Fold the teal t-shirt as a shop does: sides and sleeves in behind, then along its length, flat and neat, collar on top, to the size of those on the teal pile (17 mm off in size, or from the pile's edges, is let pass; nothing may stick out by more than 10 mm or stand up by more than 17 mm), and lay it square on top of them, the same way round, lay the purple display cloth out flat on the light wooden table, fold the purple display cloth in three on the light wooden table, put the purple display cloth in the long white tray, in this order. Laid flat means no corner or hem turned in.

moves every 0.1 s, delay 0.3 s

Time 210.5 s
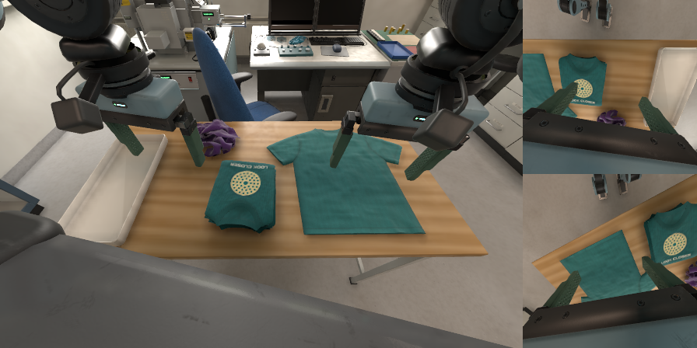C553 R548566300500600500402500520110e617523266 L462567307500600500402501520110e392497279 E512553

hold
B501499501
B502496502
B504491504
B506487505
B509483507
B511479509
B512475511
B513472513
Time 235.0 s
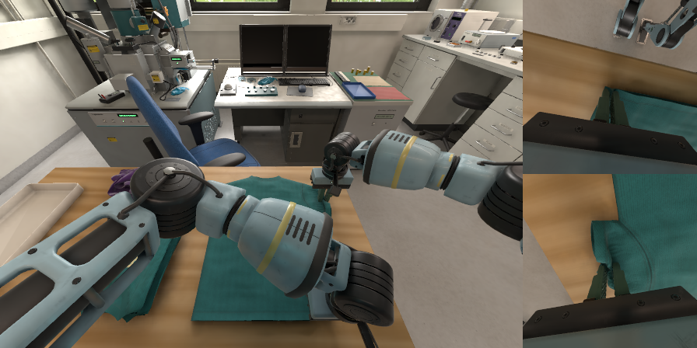C545 R554633350500600500400500499009e605561294 L540634270500600500400500499004e469563296 E500545

R497503500
hold
hold
R500503499499500500490
hold
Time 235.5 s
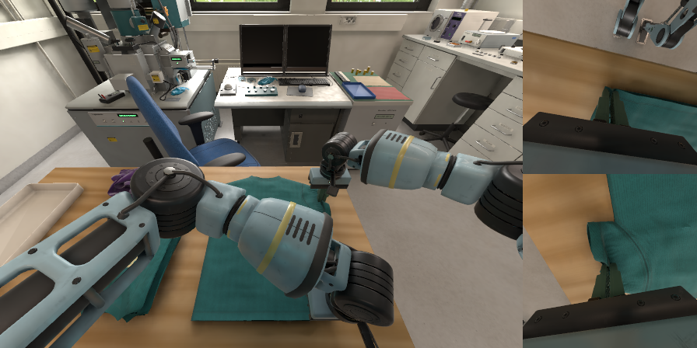C545 R553633350500600501400500499004e604561294 L540634270500600500400500499004e469563296 E500545

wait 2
R499495500 L499498500500500498500
R497488500500500499500 L498495500500500497500
R495483500500500498500 L498493500500500496500
R493482500500500497500 L498494500500500495500
R492482500500500497500 L497494501500500494500
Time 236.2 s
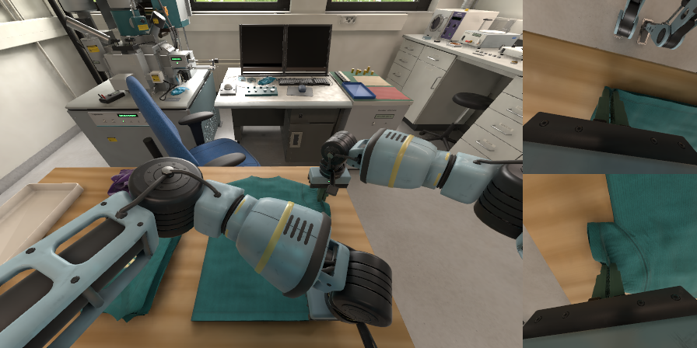C545 R552631350501600500400501499003e603559294 L539633270503600500400503499004e467562297 E500545

R490482501500500497500 L496494500500500494500
R487483500 L495494500500500494500
R484482500500500497500 L495494500500500494500
R481483500500500497500 L494494500500500494500
R479484501500500497500 L493494501500500493500
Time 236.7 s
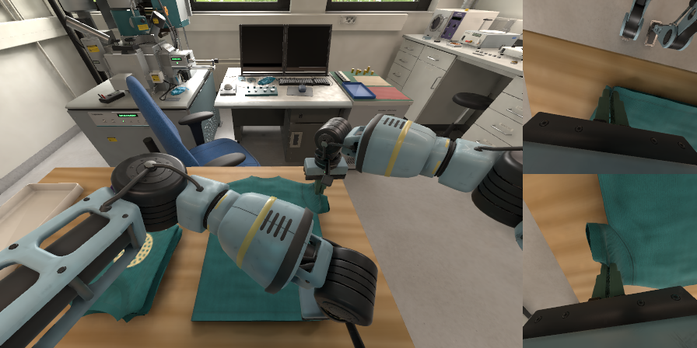C545 R548621350506600500400506499003e599555296 L538630270513599500401513499004e460562299 E500545

R477486501500500497500 L492495501500500493500e479498504
R475488500500500496500 L491495500500500493500e479498503
R473491500500500496500 L491496500500500493500
R472493501500500496500 L490497499500500492500
R472497500500500496500 L490498500500500492500
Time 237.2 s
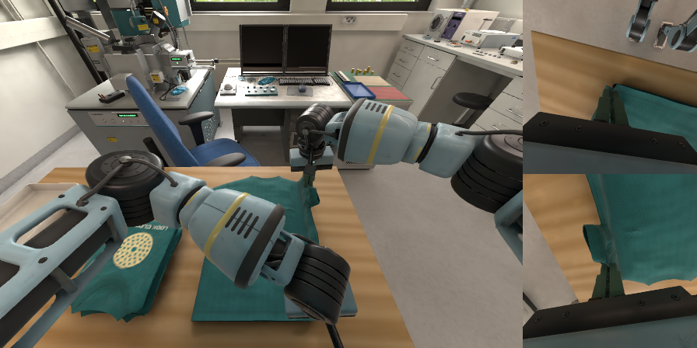C545 R536613350512599500401512499003e589550300 L534627270525597501403525499004e450561301 E500545

R472500500500500497500 L490499500500500492500
R473504500500500497500 L491500500500500493500
R474507500500500497500 L491501500500500493500
R475510501500499497500 L492502500500500492500
R478512501501499496500 L492503500500500493500
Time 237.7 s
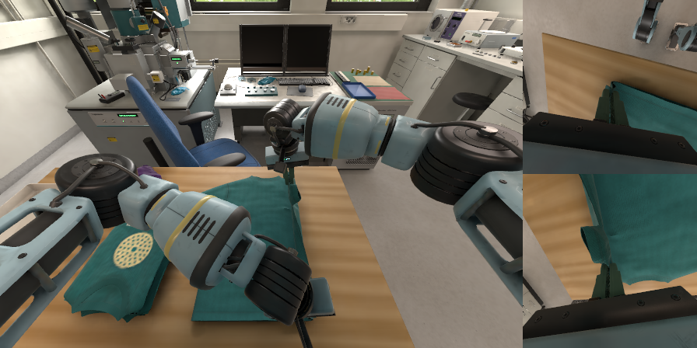C545 R521612350518598500402518499003e572550303 L529626270539592501408539499004e437564301 E500545

R481513500501500496500 L493503500500500493500
R483514500500500497500 L494503500500500493500
R486516500500500498500 L495504500500500494500
R489516501500500498500 L496505500500500494500e486506496
R492516501500500497500 L497505500500500494500e487507495
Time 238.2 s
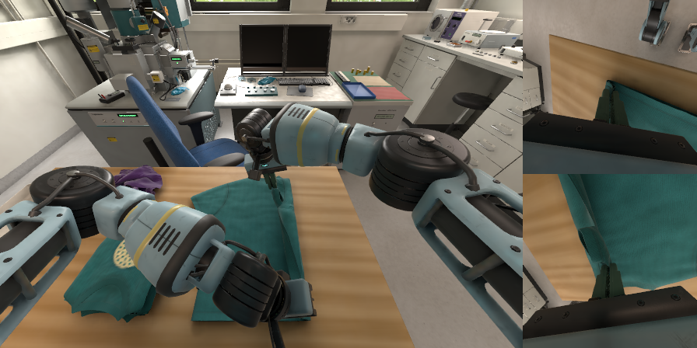C545 R510619350524597500403524499003e556554302 L525627270551586501414551499004e425570298 E500545

R493516500 L497504501500500495500
R494514500501500498500 L498504500500500495500
R496513499500500498500 L499504499500500496500
R498507500
L500501500
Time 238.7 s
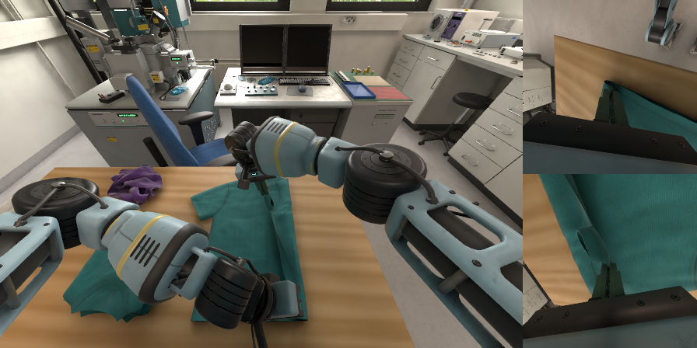C545 R505627350528596500404528499003e547559300 L523629270559581501419559499004e418574295 E500545

hold
hold
R504499500500500500517 L503498500500500499516
R507498500 L506496500
R506498500 L505496500
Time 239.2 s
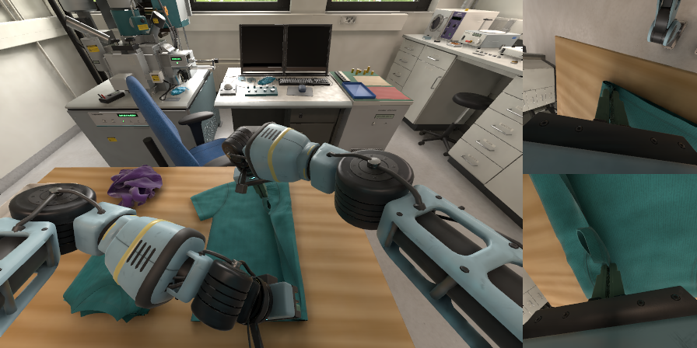C545 R504629350529596500404529499003e545560299 L523630270560580501420560499004e417575294 E500545

R501500500 L501498500500500501500
R495500500500500502500 L495500500500500502500
R489501500500500504500 L490500500500500504500
R486501500500500506500 L486500501500500505500
R484501500500500507500 L484500501500500506500
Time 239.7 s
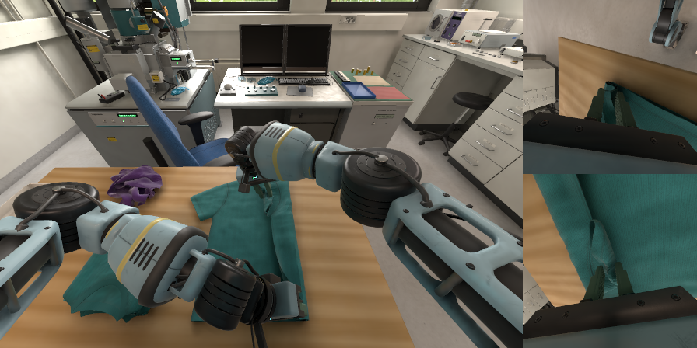C545 R506628350528596500404528499020e547560300 L524628270560580501420560499020e418574295 E500545

R483500500500500507500 L482500500499500507500e497485502
R482499499500500508500 L481499501500500509500
R482498498500500508500 L480498501500500510500
R483497498500500507500 L480497502500500510500
R483495498500500506500 L479495503500500511500
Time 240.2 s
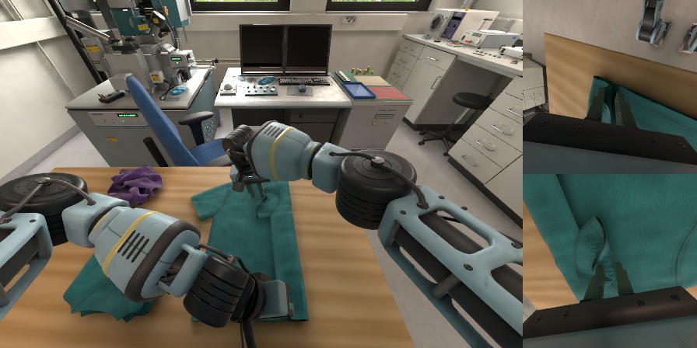C545 R497628349516599500401516499020e546560300 L515628270550587501413550499020e416568296 E500545

R485494498500500506503 L479493503500500512503
R489491497500500505500 L479491504500500513500e503474505
R492489496500500504506 L479489505500500513500
R494487495500500504500 L479487506499500513500
R496487495500500503507 L479486506499500513505
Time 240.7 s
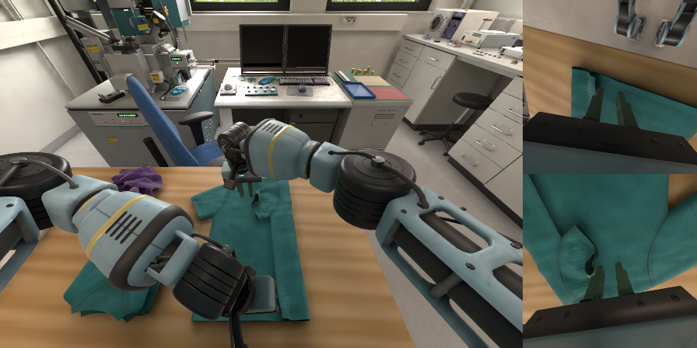C545 R489625348505600500400505499020e546560300 L504625272530595501405530499023e416557298 E500545

R499485495 L480485507500500512500
R500485495500500501500 L482485507500500511500
R502486495 L484486506500500510500
R503488495e509489502 L486488505500500509500
R502492497 L492492503
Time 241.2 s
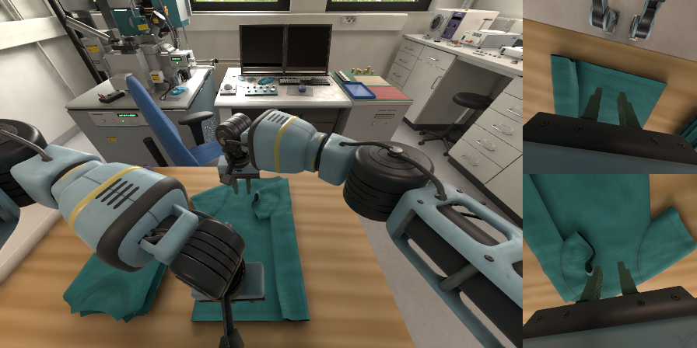C545 R487618345500600500400500499028e550556301 L493618275508600500400508499028e416545298 E500545

R501497499500500500503 L497497502500500502500
hold
hold
hold
hold
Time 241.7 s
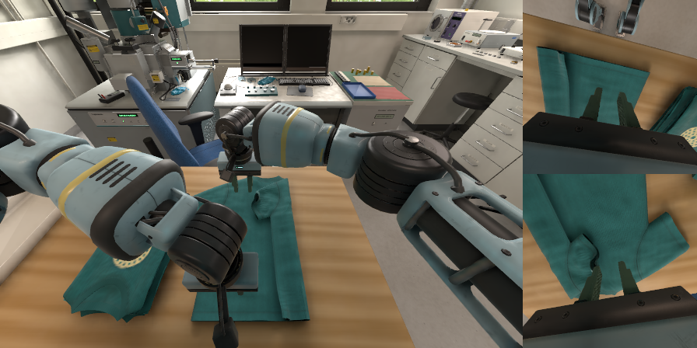C545 R488614344500600500400500499031e553553302 L489614277500600500400500499028e416541298 E500545

R513500505500500500490 L495498501500500500503
R526501509500500500484 L489496503500500500504
R531504510 L486494505
R527507509500500500496 L484494506e480494492
R523509508 L482494507e479492490
R520511507 L480493508
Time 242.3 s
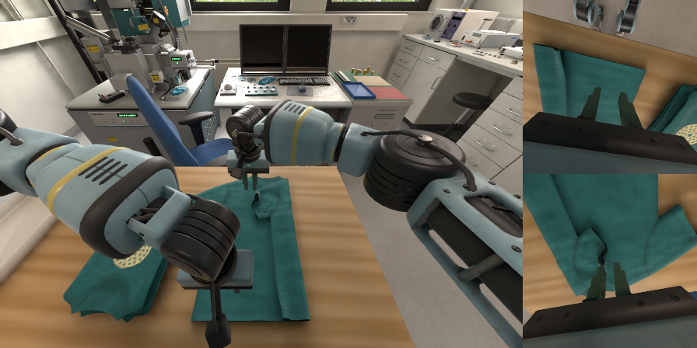C545 R497615347500600500400500499015e560553303 L485613278500600500400500499032e412540296 E500545

R516514506 L479492509
R513519504499500500497 L478494509500500500504
R508517505500500500500 L477492511500500500500
R504518503 L475493512
R497519501 L475493514
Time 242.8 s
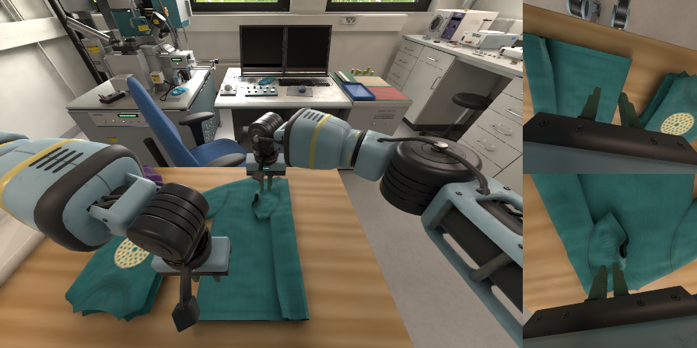C545 R507622351500600500400500499006e566557303 L474610282500600500400500499036e399538290 E500545

R493518500 L475493514
R488513499 L475493515
R483505500 L474494516500500500503
R481502499 L475495516
R481502499 L475496517
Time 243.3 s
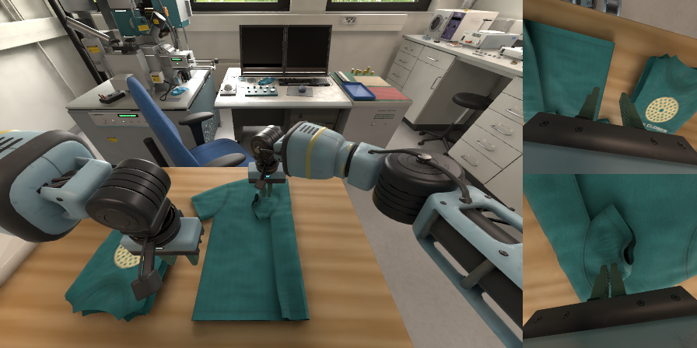C545 R505631352500600500400500499006e562562302 L461606290500600500400500499036e385538279 E500545

R483501499 L476496518e487498485
R484501499 L477496517
R485501499 L479497516
R484500500 L480497517
R484501500 L481499516
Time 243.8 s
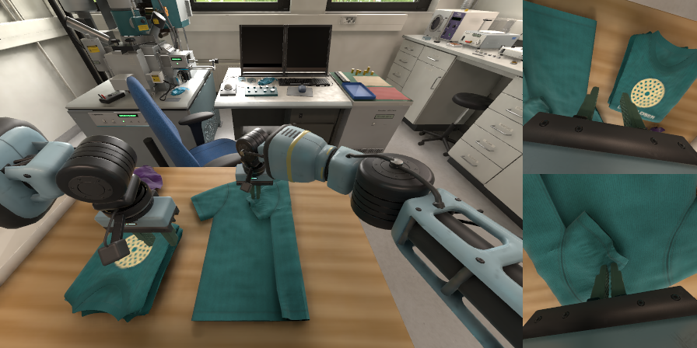C545 R495632351500600500400500499006e553563301 L448603298500600500400500499039e376538270 E500545

R485500499 L482499516
R489493498 L484499515
R494484497500500500508 L486499513
R501472493 L488499512
R507466488 L489500510
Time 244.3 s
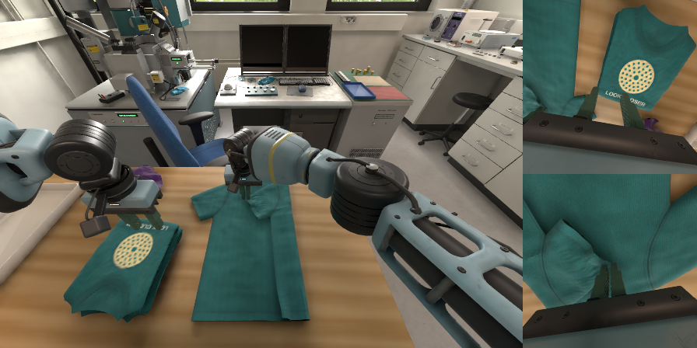C545 R488631350500600500400500499006e544563299 L438602307501600500400501499039e373539265 E500545

R507476491 L494500506
R503492496
R500500499
hold
L500500500
